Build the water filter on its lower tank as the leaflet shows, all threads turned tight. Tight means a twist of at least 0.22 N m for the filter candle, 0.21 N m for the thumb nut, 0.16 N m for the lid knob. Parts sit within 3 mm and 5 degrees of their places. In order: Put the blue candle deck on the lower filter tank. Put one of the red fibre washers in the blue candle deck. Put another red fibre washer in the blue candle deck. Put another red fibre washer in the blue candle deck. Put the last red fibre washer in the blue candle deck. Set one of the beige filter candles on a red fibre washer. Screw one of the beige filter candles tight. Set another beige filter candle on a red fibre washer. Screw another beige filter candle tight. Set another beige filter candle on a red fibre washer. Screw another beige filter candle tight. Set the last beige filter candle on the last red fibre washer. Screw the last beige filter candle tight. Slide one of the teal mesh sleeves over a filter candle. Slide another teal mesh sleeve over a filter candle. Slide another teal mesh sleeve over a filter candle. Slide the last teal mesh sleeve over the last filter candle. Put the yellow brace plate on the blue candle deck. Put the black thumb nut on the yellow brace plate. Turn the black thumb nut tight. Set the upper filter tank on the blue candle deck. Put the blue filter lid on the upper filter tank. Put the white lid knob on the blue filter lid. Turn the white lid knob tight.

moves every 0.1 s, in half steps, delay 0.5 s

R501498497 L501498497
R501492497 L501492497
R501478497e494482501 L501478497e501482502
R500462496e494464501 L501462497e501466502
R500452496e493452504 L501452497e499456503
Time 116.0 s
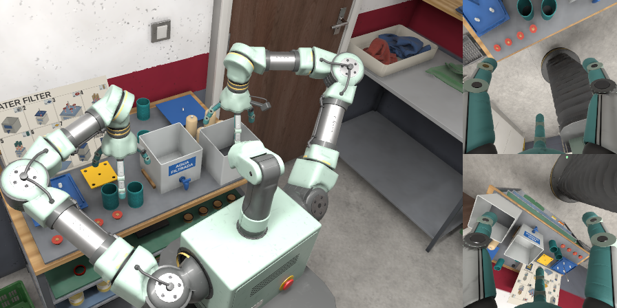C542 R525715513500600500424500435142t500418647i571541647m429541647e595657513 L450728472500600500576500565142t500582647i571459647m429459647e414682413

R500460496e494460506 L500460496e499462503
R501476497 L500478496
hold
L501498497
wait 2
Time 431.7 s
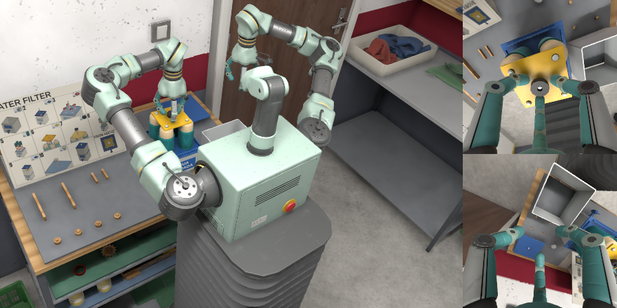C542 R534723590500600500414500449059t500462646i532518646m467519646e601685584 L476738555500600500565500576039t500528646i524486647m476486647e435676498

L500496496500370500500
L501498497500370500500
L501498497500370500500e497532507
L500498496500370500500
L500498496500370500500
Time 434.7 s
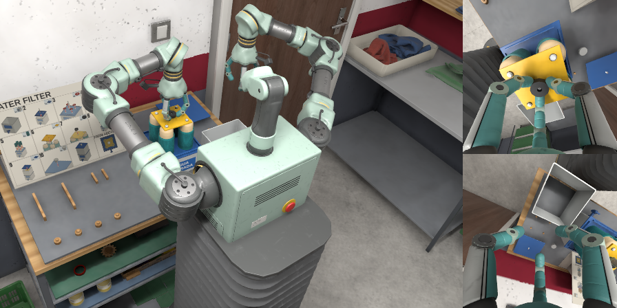C542 R534723590500600500414500449059t500462646i532518646m467519646e601685584 L476739555499600500443500582025t500520647i518489646m482490646e434682499

L500496496500630500500t500484492i482511490m518511490
L500496496500630500500t500486494i485510492m516509492
L500496496500630500500t500488495i487509493m514508493e504496502
L499496494500630500500t500489495i488508494m513507493
L499498494500630500500
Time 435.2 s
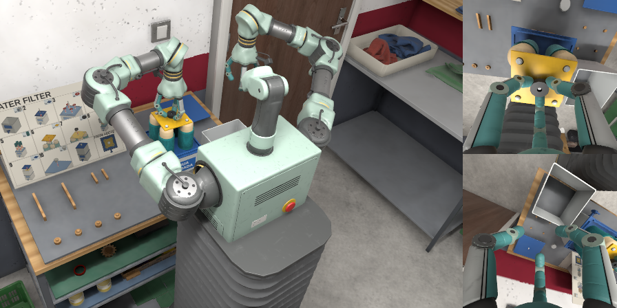C542 R534723590500600500414500449059t500462646i532518646m467519646e601685584 L476739555500600500530500595025t500519647i518489646m482490646e435677498

L497498495500630500500
L498498497498632501500t500487494i487510493m516508492
L498496497498630501500t500485493i486512491m518509491
L498496497500630500500t500484492i485513490m520509489
L497496495500620500500m522507489
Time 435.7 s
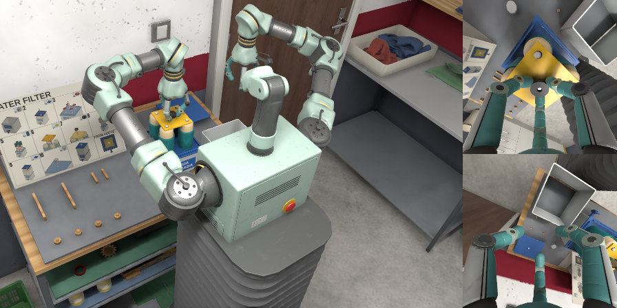C542 R534723590500600500414500449059t500462646i532518646m467519646e601685584 L476739555500600500597500525025t500519647i518489646m482490646e435675497

L495496496500604500500i489515492m523505490
L496496498500574500500i490518491m523501490
L499496498500542500500i491522491m523498491
Lt499485493i492523491m523496491
Li492524491m524495491
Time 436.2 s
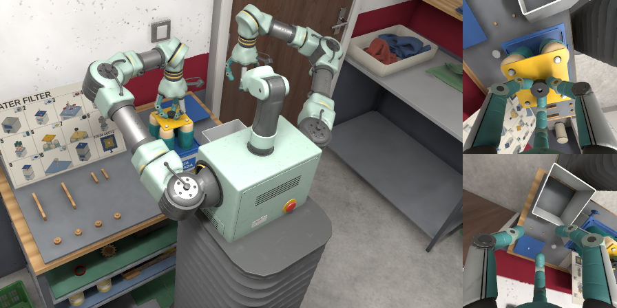C542 R534723590500600500414500449059t500462646i532518646m467519646e601685584 L477739555500600500573500432025t500520647i515488646m479492646e436672497

Lt499485493i493525490m525494490
hold
Rt500496501i504503501m496502501 Lt499485493i492525490m525493490
Rt500477502i520512502m481511502
Rt500452496i542525496m458524496
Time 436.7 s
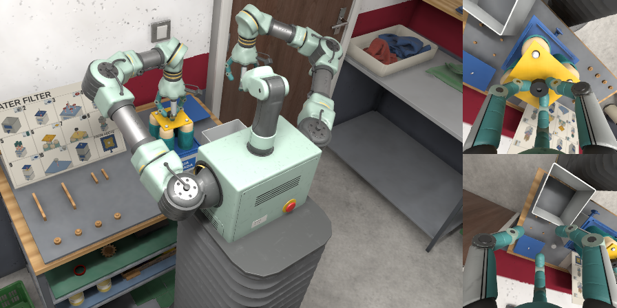C542 R534723590500600500414500449059t500462646i532518646m467519646e601685584 L476739554500600499520499402024t500519646i513484645m480498645e437671497

Rt500439483i554531484m446531484
Rt500452480i545526480m454526480
Rt500473484 Lt499485493
Rt500491493 Lt499485493
Rt500492493 Lt499485493
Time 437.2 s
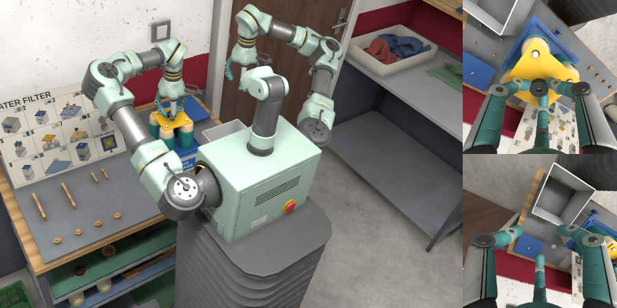C542 R534723590500600500414500449071t500456648i538522648m462522648e601685584 L476739554500600499520499402023t500519646i514485645m480497645e437671497

Rt500494494 Lt499485493
Rt500498497 Lt498485493
Lt499491496i492514494m515499494
Lt500498499i499503499m503499499
Lt500501500i501500500m499499500
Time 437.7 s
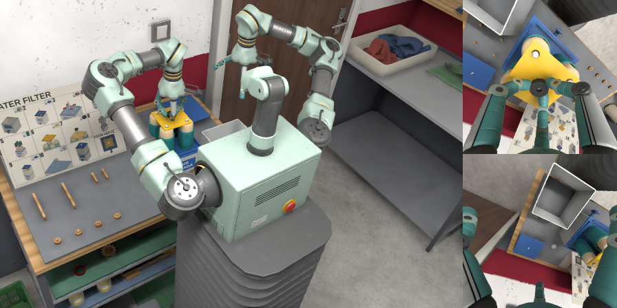C542 R534723590500600500414500449142t500398634i594554631m406554631e601685584 L476739554500600499520499402023t500519646i514485645m480497645e437671497

L499496498t500502500i503499500m498498500
R500500493500490500500t500507505i494496504m507497504 Lt500503500i504499500m498497500
R501506486500462500500t500512510i489493508m512494508 Lt500506499i507498500m496494500
R502512476500432500500t500512510i490494507 L500494496501490502500t500508500i508500501m495491501
R504516467500406500500t500511509i490495507m509495507 L500486496501460502500i507502501m497492501
R505518462500394500500t500511508i491495507m509494507 L498466492500440500500m499494501
R504520460500388500500t500511507i489494508m511493508 L485434483502448499500t500501500i503502500
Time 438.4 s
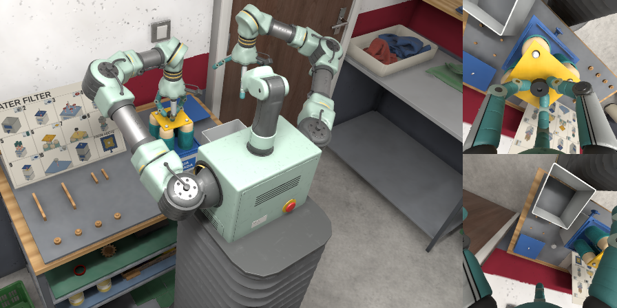C542 R534723590500600500414500449142t500391627i595555629m404555629e601685584 L476739555500600499520499402028t500521647i515483646m478497645e437671497

R504522460500386500500t500511506i489494507m512493507 L466420467502466499500
R504522460500384500500t500509504i489494505m511494505 L435438444500478500500m500499500
R504522460500384500500t500507502i490494503m509495503 L411468423500480500500
R502520461500384500500t500505501m507496501 L397488413500480500500
R502522461500386500500t500504500 L394494410500480500500
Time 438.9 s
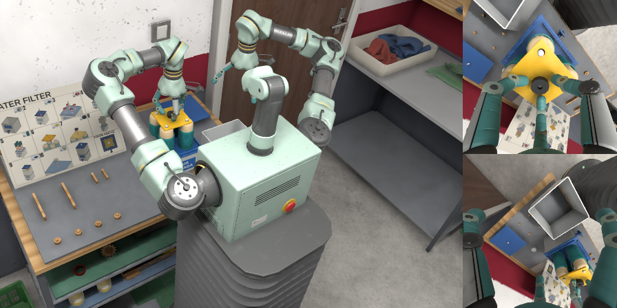C542 R534726586500600500443500418142t500405639i583548638m417548638e603685584 L476737555499600500533500405042t500529647i523484646m474488646e437670497

R504520460501386502500t500499500i498499501m502499501 L396496411500480500500
R507522461500386500500t500501502i492496502m507496502 L397494413498480501500
R507522461500384500500t500502500i499500500m499500500 L397494413498480501500
R505522462500384500500t500504501i497498501m504498501 L397494413498480501500
R505522462500384500500t500507501i494496501m507496501 L397494413500480500500
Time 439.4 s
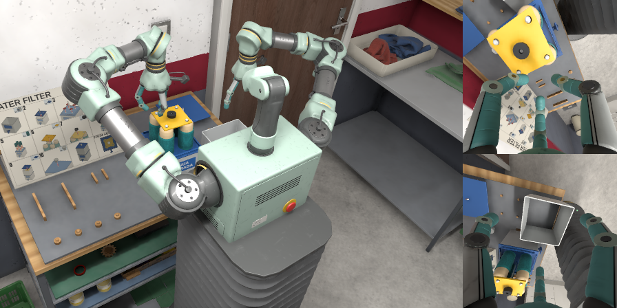C542 R536732577500600500538500407139t500421647i566538647m433538647e604685583 L462725543500600501557501418043t500530646i525485646m474486646e427663481

R503522463500386500500t500501499i503501499m498502499 L403494418500480500500
R504524465500386500500 L419494428500484500500
R505526466500384500500 L440496448498488501500
R506530471500384500500 L468496470
R504536476500384500500
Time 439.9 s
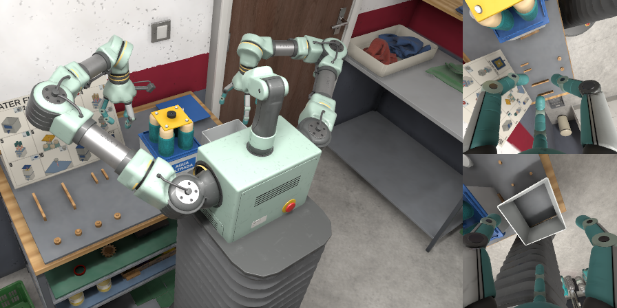C542 R536737570500600500593500463131t500424648i562536648m438536648e605685583 L441725525500600500568500427043t500530646i525485646m474486646e414665457

R504542484500386500500m499500500
R504546488500386500500e492506502
R502550492500386500500
R501552495500384500500
R502556496500386500500
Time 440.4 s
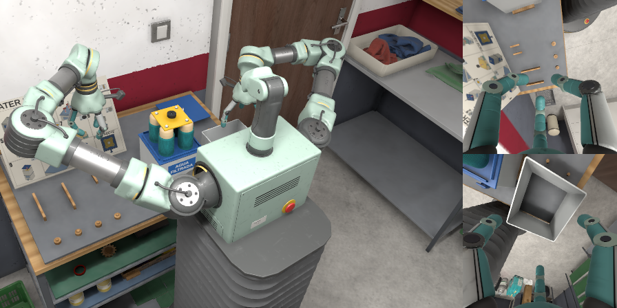C542 R537744561500600501581500558133t500426647i565537647m436538647e604686583 L421724509500600500577500436043t500530646i525485646m474486646e410668440

R503552498500394500500
R503546498500410500500
R502532499500432500500
R501518497500462500500
hold
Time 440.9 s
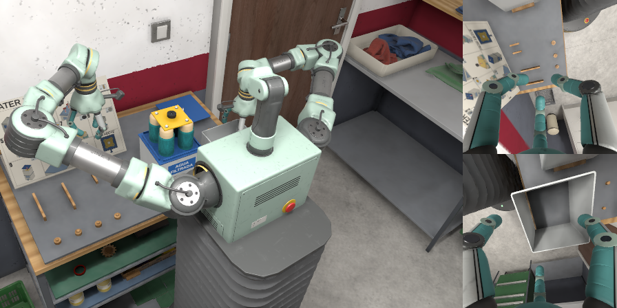C542 R538755559500600500506500600134t500425646i565537647m435538647e602688584 L421724509500600500577500436043t500530646i525485646m474486646e410667440

hold
R502496499500500500500
hold
hold
hold
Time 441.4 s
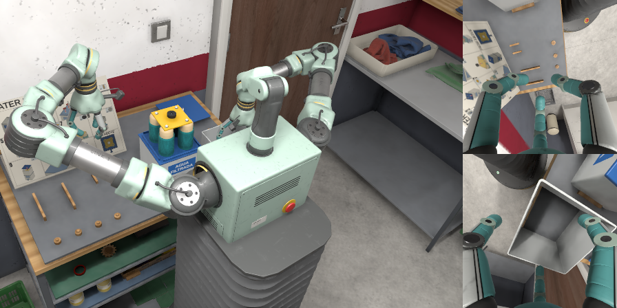C542 R538765559500600500445500583134t500425646i565537647m435538647e601691585 L421724509500600500577500436043t500530646i525485646m474486646e410667440

hold
R499498498
L502498499
hold
hold
R502498499
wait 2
R503512498
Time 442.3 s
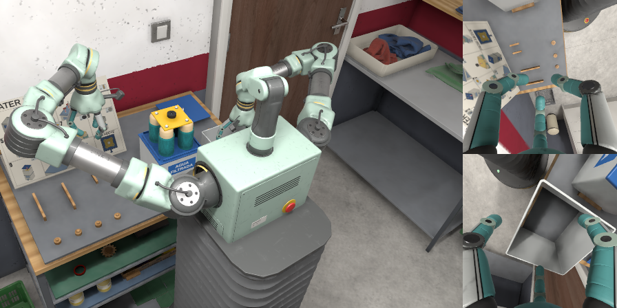C542 R537765559500600500444500583134t500425646i565537647m435538647e601691585 L421724509500600500577500436043t500530646i525485646m474486646e410667440

R506528499500498500500
R508538498
R506536499
R503534498
R502532499
R501532497
R501530497t500497500i502501500m498501500
R501522497t500489498i509506498m491505498
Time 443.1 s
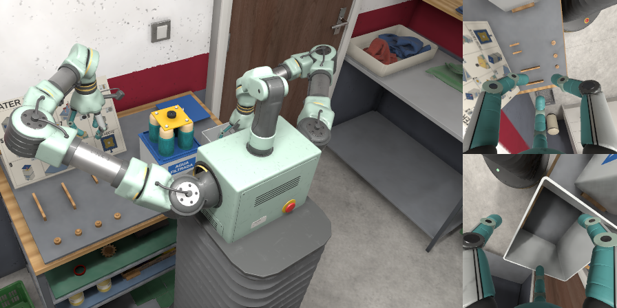C542 R538770559500600500443500582134t500425646i565537647m435538647e601693585 L421724509500600500577500436043t500530646i525485646m474486646e410667440

R502510499t500483494i516510493m484509493
R502502499t500481491i517510490m483510490
Rt500485491
Rt500492495i514506491m486506490
Ri516505490m484505489
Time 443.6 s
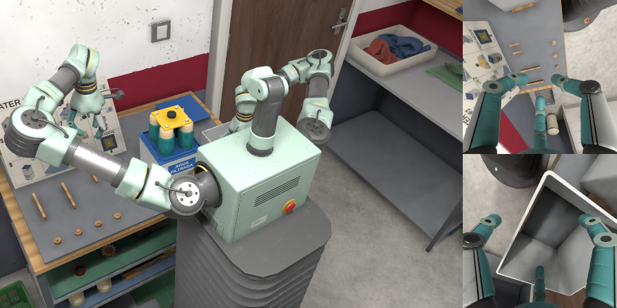C542 R538777559500600500443500582135t500425646i565537647m434538647e600698586 L421724509500600500577500436043t500530646i525485646m474486646e410667440

Rt500500499i518505488m482506488
R501496497501502502500t500501500i520506487m480506487
Ri522506486m478507486
Ri524507485m476507485
Ri525507483m475507484
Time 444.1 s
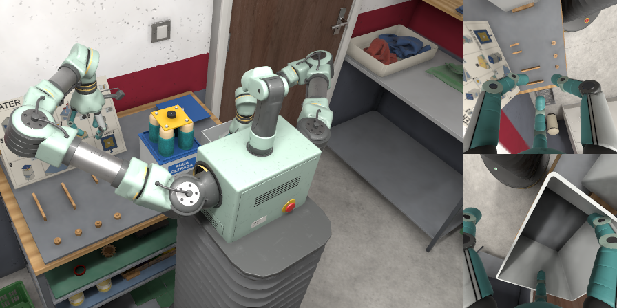C542 R538779559500600500443500582142t500402637i573546643m427546643e600699586 L421724509500600500577500436043t500530646i525485646m474486646e410667440

R502492499i527508482m473508483
R502468499i529508480m472508481
R501436497i530508479m470507480
R501402497i533507477m469507478
R501382497i535507475m467506476
R501370497i536506473m466506474
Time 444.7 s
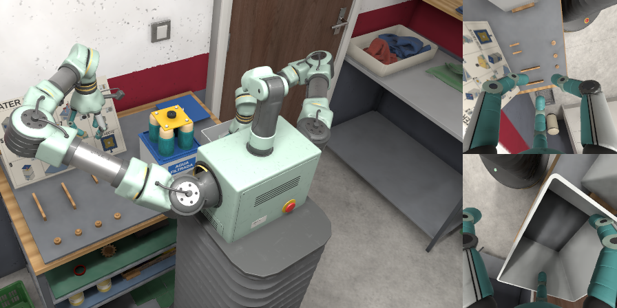C542 R538779559500600500444500583142t500402636i573548641m427549641e600699586 L421724509500600500577500436043t500530646i525485646m474486646e410667440

R501366497i537506469m464506469
R501364497i538506466m462506466e510418475
R501366497i538505465m461506465e509422473
R496366498i536504467m463504467
R492368495i535502469m464502469
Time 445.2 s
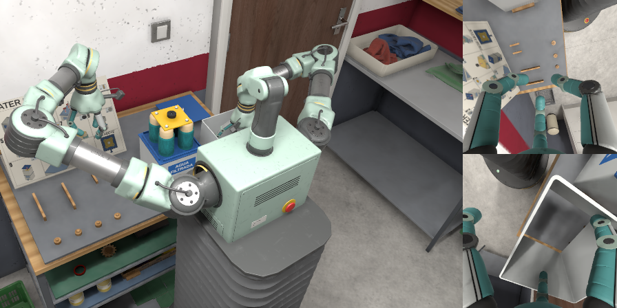C542 R538767559500600500444500583142t500402636i574551643m427552643e602691585 L421724509500600500577500436043t500530646i525485646m474486646e410667440

R473372491i533500471m466500471
R452382487i531500472m468499472
R425400480i530500473m469498473
R404418477502502499500i529499473m471497473
R389438472i528499473m471499473
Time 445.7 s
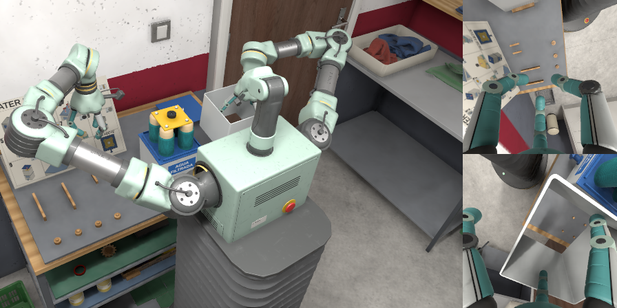C542 R538738559500600500444500583142t500402636i574550644m428551645e606674579 L421724509500600500577500436043t500530646i525485646m474486646e410668440

R382448469i529501472m471501472
R381456470i528504472m471504472
R381456470501502502500i528505472m472505472
R381458470i528506472m472506472
R384460470i528507472m472506472
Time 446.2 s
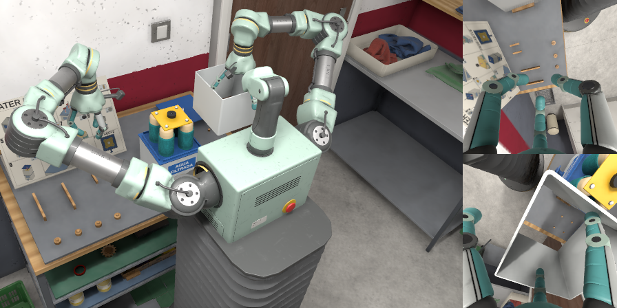C542 R526710556500600500444500583142t500402636i573542647m427541647e593659575 L421724509499600500577500436043t500530646i525485646m474486646e410667440

R400494474i528507472m472506472
R422536480i528507472m472507472
R453584489i527507472m473507472
R481610495i527508472m473508472
R500622500i527508472m473508472
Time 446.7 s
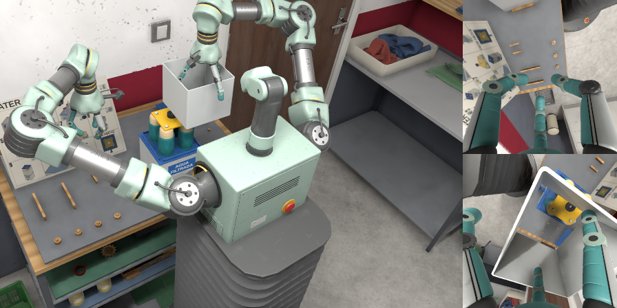C542 R499700550501600500445501584142t500402636i572538648m427538648e566650568 L421724509500600500577500436043t500530646i525485646m474486646e410667440

R507622500i527508472m474508472
R506608499i527507472m474508472
R503590498i527507472m474508472
R501556497i526507473m474507473
Ri526507473m474507473
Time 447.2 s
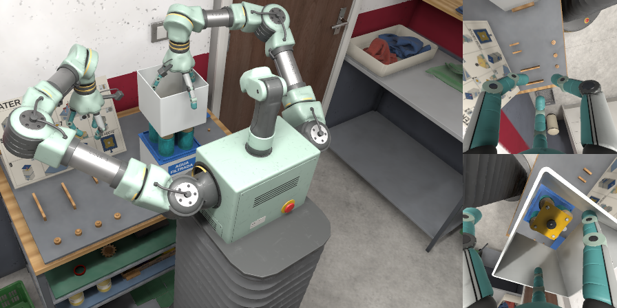C542 R482710546501600500445500584142t500402636i572539648m427538648e549655566 L421724509500600500577500436043t500530646i525485646m474486646e410667440

R504502500i526507473m474506473
Ri526506473m474506473
Ri526506473m474506473
Ri526506473m474506473
R503496501498502501500i526506473m474506473
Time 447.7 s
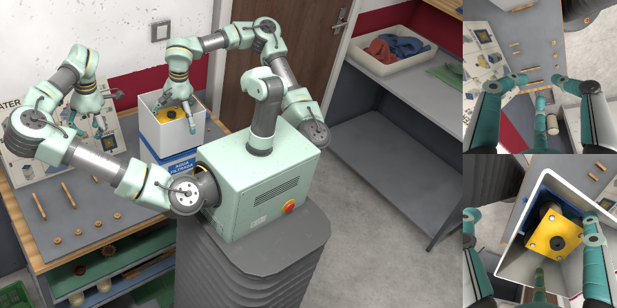C542 R482733546501600500445500584142t500402636i573541648m427541648e546669573 L421724509500600500577500436043t500530646i525485646m474486646e410667439

R503498501495502499500i526506473m474506473
R504500502495502499500i526506473m474506473
Ri526506473m474506473
R504496500i526506473m474506473
Ri526506473m474506473
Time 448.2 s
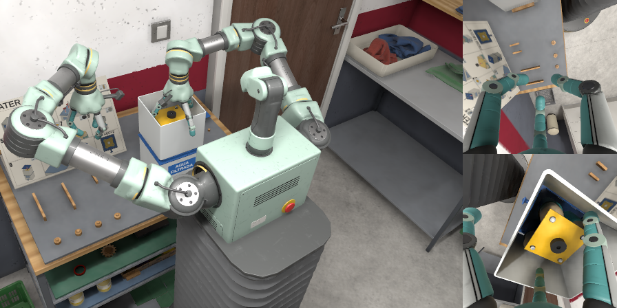C542 R482735546500600500445500584142t500402636i573542648m427542647e546669574 L421724509500600500577500436043t500530646i525485646m474486646e410667440

Ri526506473m474506473
R503496498i526506473m474506473
R503498498i526506473m474506473
R505500497500498500500i526506473m474506473
R505502497i526505473m475507473
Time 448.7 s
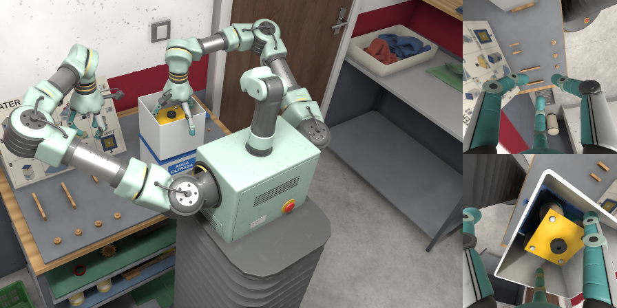C542 R482735546501600497446503584142t500402636i573542648m427542647e547670574 L421724509500600500577500436043t500530646i525485646m474486646e410667440

R505504497i526505473m475507473
R503506498i526505473m474506473
R503508498i526505473m474505473
R504508500i526505473m474505473
R504508500i526505473m474505473
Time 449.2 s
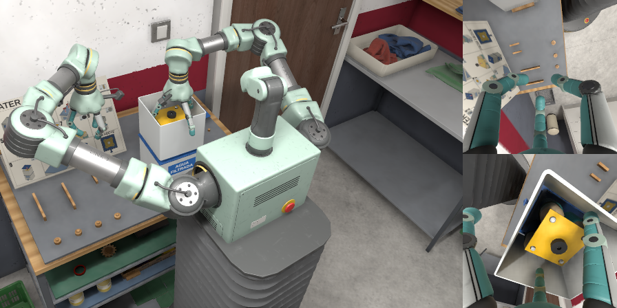C542 R482735546501600497446503584142t500402636i572542648m427542647e546670574 L421724509500600500577500436043t500530646i525485646m474486646e410667440

R503506501i526505473m474505473
Ri526505473m474505473
Ri526505473m474505473
Ri526505473m474505473
Ri526505473m474505473
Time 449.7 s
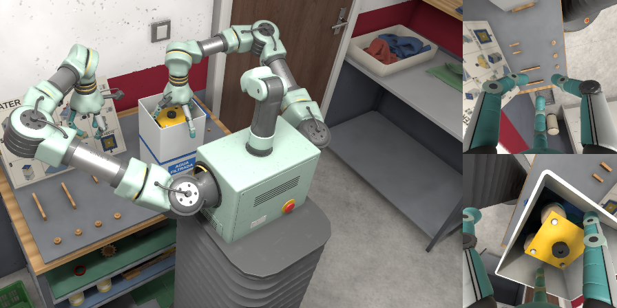C542 R482738546502600497446504584142t500402636i573542647m427543647e546672575 L421724509500600500577500436043t500530646i525485646m474486646e410667440

Ri526505473m474505473
Ri526505473m474504473
Ri526505473m474504473
R506498499i526505473m474504473
Ri526505473m474504473
Ri526505473m474504473
Ri527504473m473504473
Ri527504473m473504473
Ri527504473m473504473
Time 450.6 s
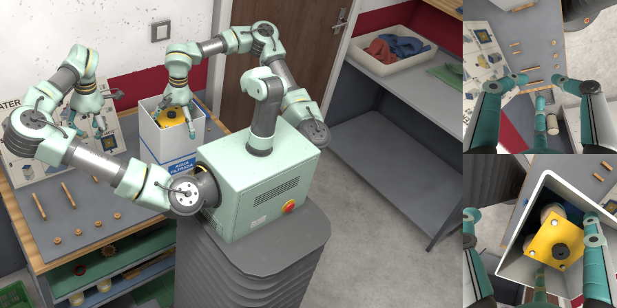C542 R482739546502600497445503584142t500402636i573543647m427543647e546672575 L421724509500600500577500436043t500530646i525485646m474486646e410667440

Ri527504473m473504473
Ri527504473m473504473
Ri527504473m473504473
Ri527504473m473504473
Ri527504473m473503473
Ri527504473m473503473
Ri527504473m473503473
Ri527503473m473503473
Ri527503473m473503473
Ri527503473m473503473
Ri527503473m473503473
Ri527503473m473503473
Ri527503473m473503473
Ri527503473m473503473
Ri527503473m473503473
Ri527503473m473503473
Ri527503473m473503473
Ri527503473m472503473
Ri527503473m472503473
Ri527503473m472503473
Ri528503473m472503473
Ri528503473m472503473
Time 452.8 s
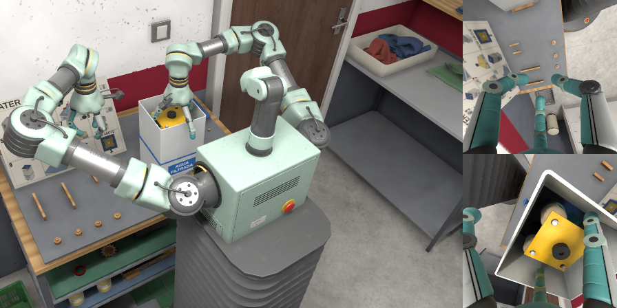C542 R482739546502600497446503584142t500402636i573543647m427543647e546672575 L421724509500600500577500436043t500530646i525485646m474486646e410667440

Ri528503473m472503473
Ri528503473m472503473
Ri528503473m472503473
Ri528502473m472503473
Ri528502473m472502473
Ri528502472m472502472
Ri528502472m472502472
Ri528502472m472503472
Ri528502472m472503472
Ri528502472m472503472
Ri528502472m472503472
Ri528502472m472502472
Ri528502472m472502472
Ri528502472m472502472
Ri528502472m472503472
Ri528502472m472503472
Ri528502472m472503472
Ri528502472m472502472
Ri528502472m472502472
Ri528502472m472502472
Rt500504503i521499482m480500482
Rt500513509i499495497m502495497
Rt500515510i495496499m505497499
Rt500515507i493498502m507498502
Rt500511503i492499503m507499503
Rt500505501i484493504m516492504
Rt500498500i498500501m502500501
Rt500501500
R504496500500502500500t500503500
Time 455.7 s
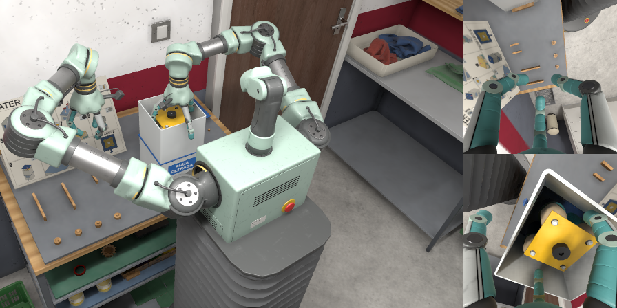C542 R483739546502600497445503584142t500415645i571538645m429539644e546672575 L421724509500600500577500436043t500530646i525485646m474486646e410667440

Ri503502499
hold
R503482498
R502460499
R502434499
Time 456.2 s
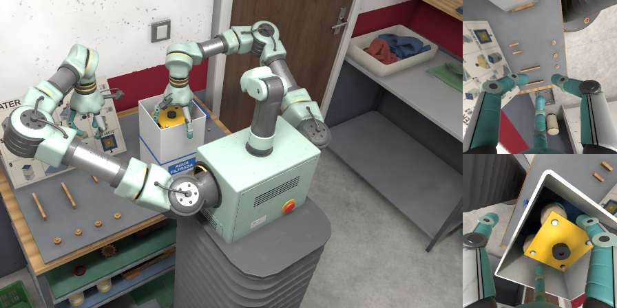C542 R482739546501600497445503584135t500422647i564537647m436537647e546673575 L421724509500600500577500436043t500530646i525485646m474486646e410667440

R503418498
R503420498
R503430498
R504454500
hold
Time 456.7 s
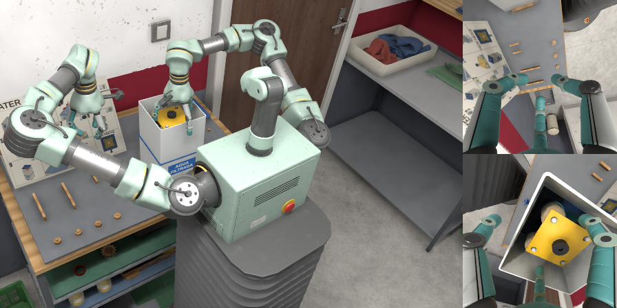C542 R483735546502600497446503584135t500425647i566538647m435538647e547671575 L421724509500600500577500436043t500530646i525485646m474486646e410667440

hold
hold
hold
hold
B500500505
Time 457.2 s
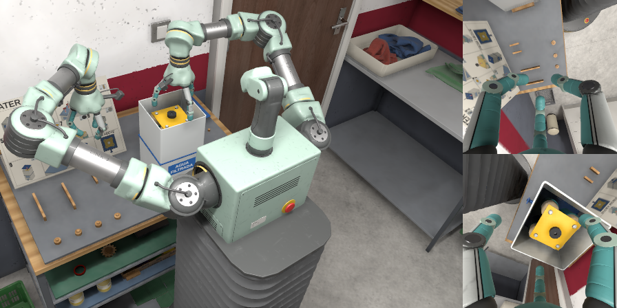C542 R483720546501600497446503584135t500425647i566538647m435538647e548661571 L421724509500600500577500436043t500530646i525485646m474486646e410667440

B500500516
B500500531
B500500545
B500500557
B500500566
B500500572
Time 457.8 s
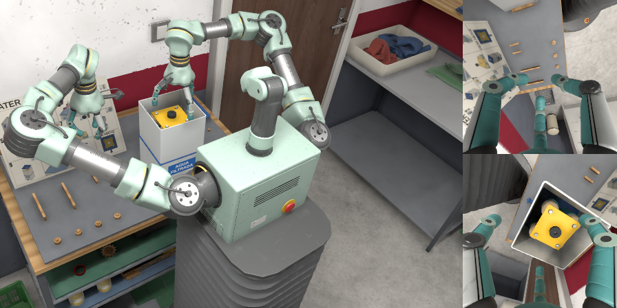C542 R483720546502600497446503584135t500425647i566538647m435538647e548661570 L421724509500600500577500436043t500530646i525485646m474486646e410667439

B500500574
B500500574
B500500570
B500500563
B500500553
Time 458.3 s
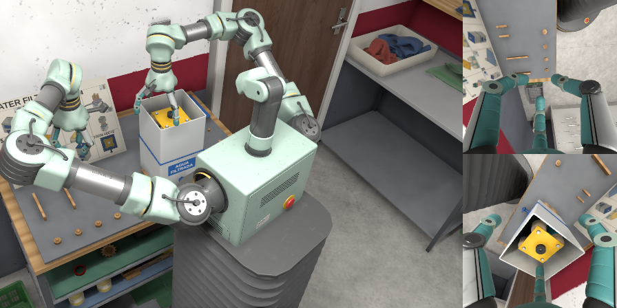C542 R470720536502600497434503575135t500425647i566538647m435538647e529661570 L414724490500600499586500449043t500530646i526485646m474486646e415667416

B500500541
B500500527
B500500512
hold
hold
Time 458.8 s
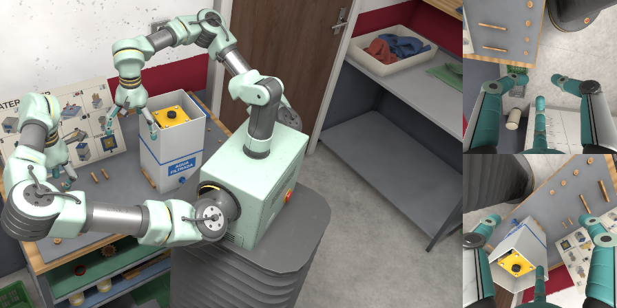C542 R452720514503600498417503555135t500425647i566538647m435538647e500661562 L410724455500600500596500473043t500530646i525485646m474486646e430667385

Rt500499500m499500500 B500500500
Rt500498500i502501500m498501500
Rt500496500i503502500m496502500
Rt500495500i505502500m496503500
Rt500496500i504502500m496502500
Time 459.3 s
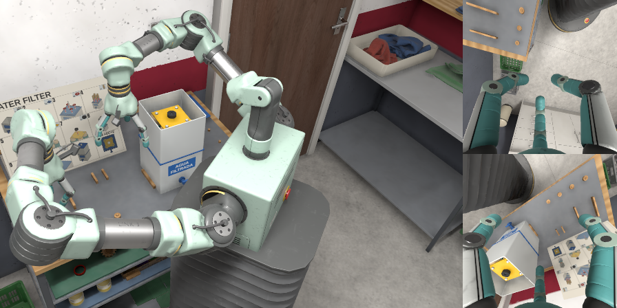C542 R446720503503600498411503546135t500425647i566538647m435538647e491661558 L411724441500600500599500484043t500530646i526485646m474486646e437667375

Ri502501500m498501500
Rt500499500
hold
hold
R507472515500506500500t500508500i493496500m507496500
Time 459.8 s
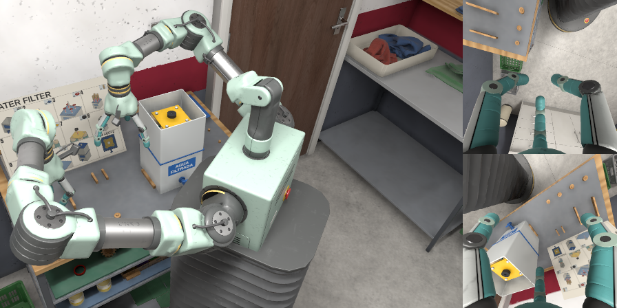C542 R446720503503600498411503546142t500421647i568539647m432539647e491661558 L411724441500600500599500484043t500530646i525485646m474486646e437667375

R512452535500512500500t500512500i489494500m511494500
R522456571501526502500t500511500i490494500m510494500
R531480601502536499500t500509500i490495500m509495500
R535502622502544499500t500506500i490494500m510494500
R536510628502548499500t500505500i490494500m510494500
R534512629503548501500t500505500i490494500m509495500
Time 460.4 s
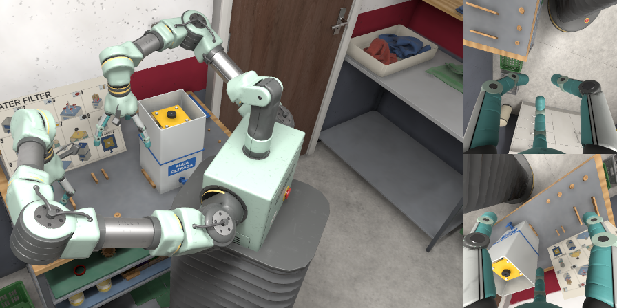C542 R446719504503600498411504546142t500420647i570540647m430540647e491661558 L411724441500600500599500484043t500530646i525485646m474486646e437667375

R536512628503548501500t500507500i490494500m510494500
R535510626503548501500t500508500i490494500m510494500
R537512625502548499500t500508499i490494498m510494499
R537512625502546499500t500508500i490494494m510494495
R536512628502546499500t500509500i490494490m510494491
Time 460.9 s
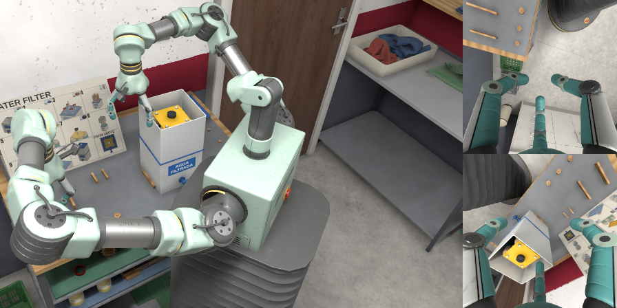C542 R451715522503600498425503566112t500434647i554531647m445532647e505660571 L411724441500600500599500484043t500530646i525485646m474486646e437667375

R536512628503548501500t500509500i489494488m512493487
R535512626503548501500t500511496i490494491m510494490
R535512626503548501500t500512491i490495495m509495494
R535510626502548499500t500512488i491495498m509495498
R535510626503548501500t500512490i491495500m510494500
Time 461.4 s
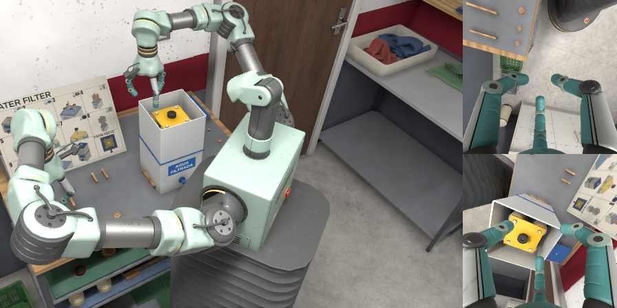C542 R459718554502600498458502591079t500446647i538521645m461522646e522664585 L411724441500600500599500484043t500530646i525485646m474486646e437668375

R534510625503546501500t500510494i496497500m504497500
R536512624503546501500t500508497i496498500m504498500
R535512626502546499500t500506499
R535512626502548499500t500505500i498499500m502499500
R534512625503548501500t500505500
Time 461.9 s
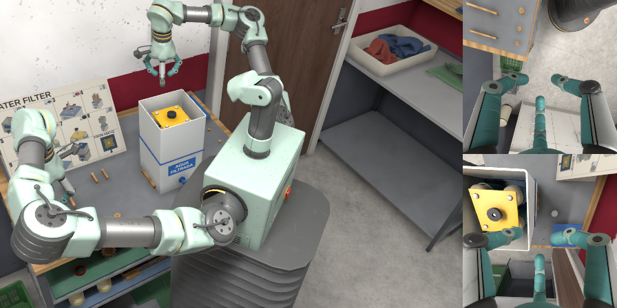C542 R466721581501600499490502599047t500461641i524514633m476514633e536670593 L411724441500600499599500484043t500530646i525485646m474486646e437668375

R535516622503548501500t500503499i498499499m502499499
R534526617503546501500t500507496i491495494m509495494
R531550605503540501500t500501500i498499499m503499499
R525574588503532501500t500506497i493496495m508496495
R518600560503522501500t500500502i505503503m495503503
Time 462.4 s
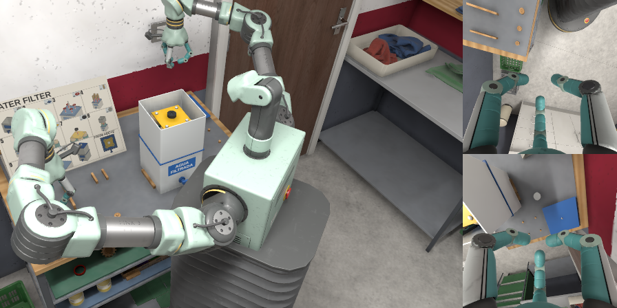C542 R474724613501600499530501595025t500476633i516509633m484510633e541674595 L411724441500600499599500484043t500530646i525485646m474486646e437668375

R511616533502514499500
R505626511
R503628501
R502628496501500502500i501500501
R504628495
